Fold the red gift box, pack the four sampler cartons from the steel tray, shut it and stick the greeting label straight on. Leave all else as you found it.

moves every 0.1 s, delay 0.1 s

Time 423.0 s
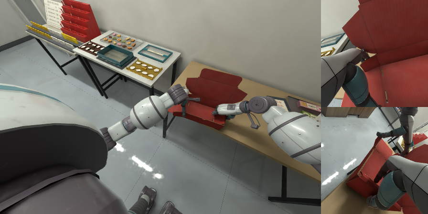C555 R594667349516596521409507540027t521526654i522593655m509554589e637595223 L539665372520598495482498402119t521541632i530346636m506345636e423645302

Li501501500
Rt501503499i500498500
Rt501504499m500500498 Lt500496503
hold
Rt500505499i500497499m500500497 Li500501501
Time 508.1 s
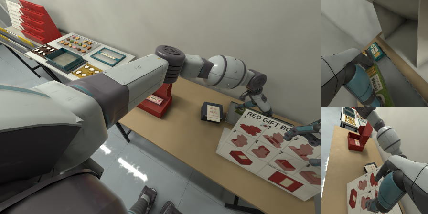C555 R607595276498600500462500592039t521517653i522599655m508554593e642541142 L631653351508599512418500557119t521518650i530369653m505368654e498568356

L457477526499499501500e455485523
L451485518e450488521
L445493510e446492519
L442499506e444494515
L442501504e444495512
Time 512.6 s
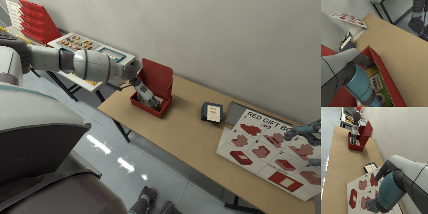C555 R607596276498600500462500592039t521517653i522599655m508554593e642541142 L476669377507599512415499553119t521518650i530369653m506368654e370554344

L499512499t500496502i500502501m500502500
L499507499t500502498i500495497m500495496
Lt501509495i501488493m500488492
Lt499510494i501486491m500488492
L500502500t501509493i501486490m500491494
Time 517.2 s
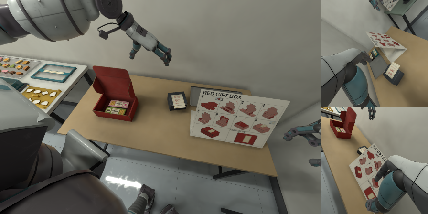C555 R607595276498600500462500592039t521517653i522599655m508554593e644541147 L484586381506597525403499525119t521531641i530353642m506352643e352537327

B500500413
B501499413
B501499414
B500499417
B500500421
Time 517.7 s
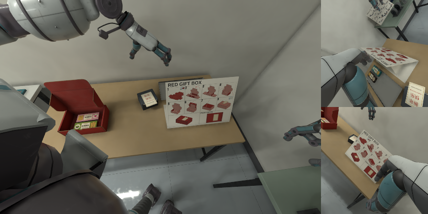C555 R607595276498600500462500592039t521517653i522599655m508554593e644541147 L484586381506597525403499525119t521531641i530353642m506352643e352537327

B500500426
B500500432
B500499439
B501499447
B501500455
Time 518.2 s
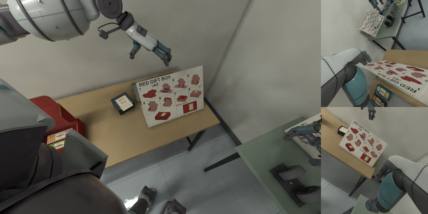C555 R607595276498600500462499592039t521517653i522599655m508554593e642541142 L484586381506597525403499525119t521531641i530353642m506352643e355537331

B500500464
B500500473
B500500484
hold
hold
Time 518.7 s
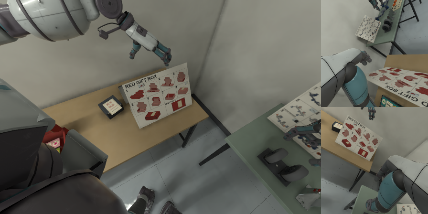C555 R607595276498600500462499592039t521517653i522599655m508554593e642541142 L484586381506597526403499525119t521531641i530353642m506352643e355537331

L500501504500499500500 B500500500
L502504522501493500500
L505507542502487500500
L506510554503483500500
L506510557503482500500
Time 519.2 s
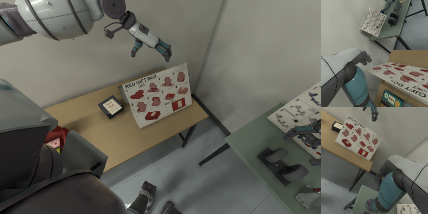C555 R607595276498600500462500592039t521517653i522599655m508554593e642541142 L485588392503596527401499513119t521531641i530353642m506352643e357538334

L506510556504482500500
L505509555504482500500
L505509555504483500500e522499520
L506511555504483501500
L506519551505484501500
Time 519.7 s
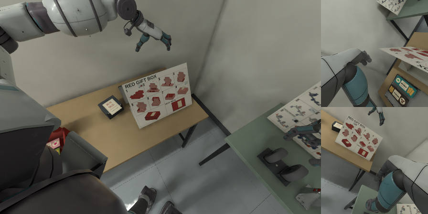C555 R607595276499600500462500592039t521517653i522599655m508554593e642541142 L488593420493595530402498482119t521531641i530353642m506352643e368539344

L505531545504485500500
L503542535504487500500
L503549526504490500500
L502553520503492500500e516513510
L502554518503492500500e517514510
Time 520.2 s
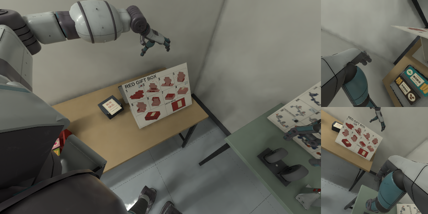C555 R607595276498600500462500592039t521517653i522599655m508554593e642541142 L490615440485594532409499459119t521531641i530353642m506352643e381545353

L502554516503493500500e516516509
L502557512502495500500e516520508
L501558508501497500500e514521506
L501557504e514521505
L500559500e513523504
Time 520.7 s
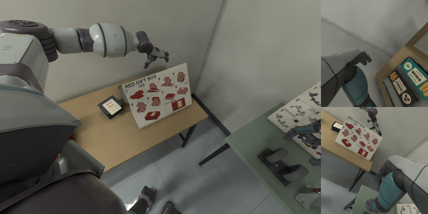C555 R607595276498600500462500592039t521517653i522599655m508554593e642541142 L491640446482593532413500452119t521531641i530353642m506352643e387552356

L500554499e512522503
L500536499501500500500
hold
hold
hold
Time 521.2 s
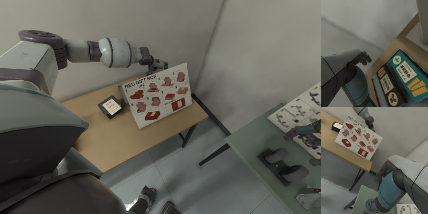C555 R607595276498600500462500592039t521517653i522599655m508554593e642541142 L491657446482593532413500451119t521531641i530353642m506352643e392560357

hold
hold
L500513499
L501524498
L501529498
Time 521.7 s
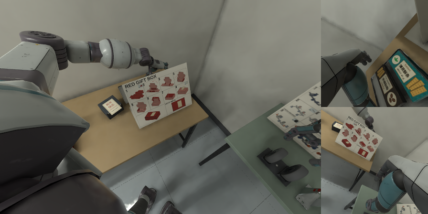C555 R607595276498600500462500592039t521517653i522599655m508554593e642541142 L490661446482593532413500451119t521531641i530353642m506352643e392560358

L501522500
L500520500
L499518499
L493511496
L488504493
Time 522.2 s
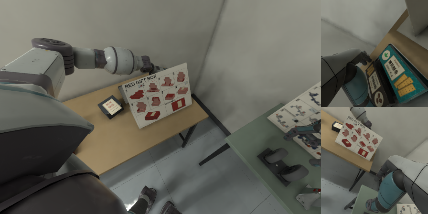C555 R607595276498600500462500592039t521517653i522599655m508554593e642541142 L490672445482593532413500451119t521531641i530353642m506352643e396567358

L486501492
L487504492
L492504495
hold
Li500500501
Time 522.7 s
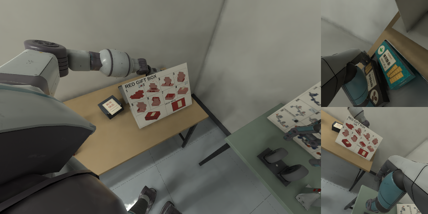C555 R607595276498600500462500592039t521517653i522599655m508554593e642541142 L485673442482593533413500451119t521531641i530353642m506352643e391567355

Lt500498501i500501501m500501501
Lt500495503i500504503m500505504
Lt500492505i500508505m500508506
Lt500490507i500510507m500510507
Li500512508m500512507
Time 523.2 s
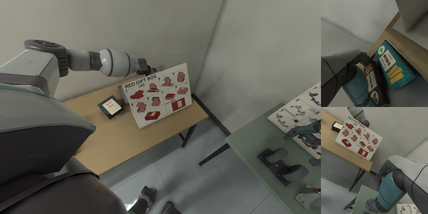C555 R607595276498600500462500592039t521517653i522599655m508554593e642541142 L485673442482593533413500451119t521525645i530357646m506358648e391567355

Li500512507m500511506
Lt500496502i500507504m500506503
Lt500493503i500507503m500506502
Lt500495501m500503500
Lt500493502i500507503m500504501
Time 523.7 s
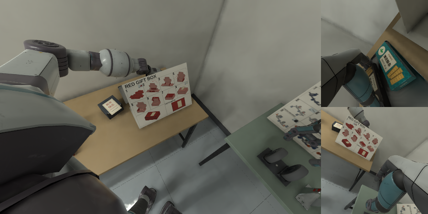C555 R607595276498600500462500592039t521517653i522599655m508554593e642541142 L485672442483593533413501452119t521520649i529366652m506366653e390567355

Lm500504501
hold
hold
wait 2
L498500500e502496502
L498497500
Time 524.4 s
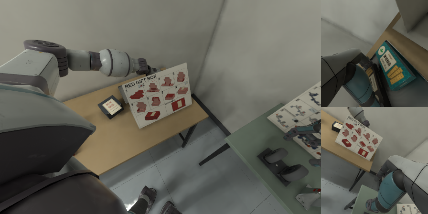C555 R607595276498600500462500592039t521517653i522599655m508554593e642541142 L485672442483593533413501452119t521520649i529370653m506367654e390567355

L499491501
L499485500
L500475501
L501471500
L501479500
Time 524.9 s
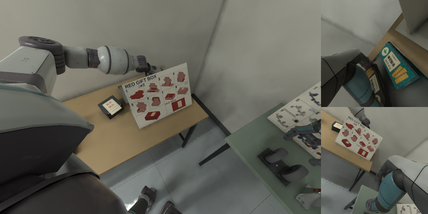C555 R607595276498600500462500592039t521517653i522599655m508554593e642541142 L485665442482593533413500451119t521520649i530371654m506368654e388562355

hold
hold
hold
hold
hold
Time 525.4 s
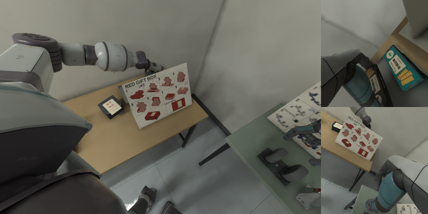C555 R607595276498600500462500592039t521517653i522599655m508554593e642541142 L485662442482593533413500451119t521520649i530371654m506369654e387561355

hold
L504477502
L509454505
L512439507e496476502
L511442504e498477503
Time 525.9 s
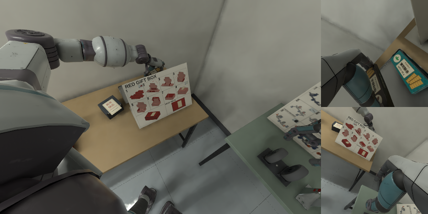C555 R607595276498600500462500592039t521517653i522599655m508554593e642541142 L488647444482593533413500452119t521520649i530371654m506369654e386556355

L509442501499501500500e495478500
L507441497499503500500e492480498
L503442490499505500500e487480494
L499444484498507500500e485482492
L497443481498508500500e482482489
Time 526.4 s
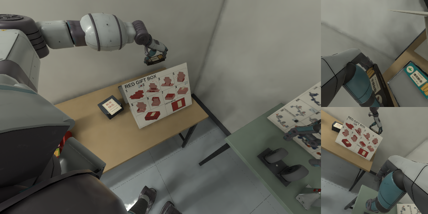C555 R607595276498600499462500592039t521517653i522599655m508554593e642541142 L490621441484593533410500456119t521520649i530371654m506369654e383547354

L497444478498509500500e483483489
L497451472497511500500
L496457465497513500500
L495470455497515500500
L493481447496516500500
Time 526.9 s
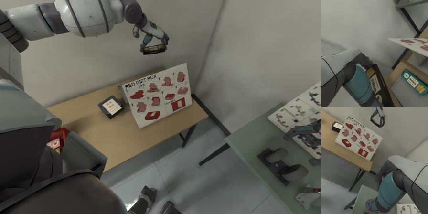C555 R607596276498600500462500592039t521517653i522599655m508554593e642541142 L489595427490594533403499474119t521520649i530371654m506369654e373540348

L493488443496518499500
L493490442496518499500
L493491442495518500500
L493491442495518500500
L494491443495518500500
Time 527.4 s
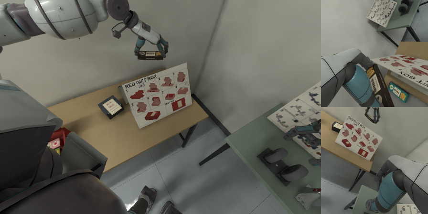C555 R607595276498600500462500592039t521517653i522599655m508554593e642541142 L485588395502596530400499509119t521520649i530371654m506369654e358538335

L494492447496517500500
L496495465497512500500
L498499486
hold
hold
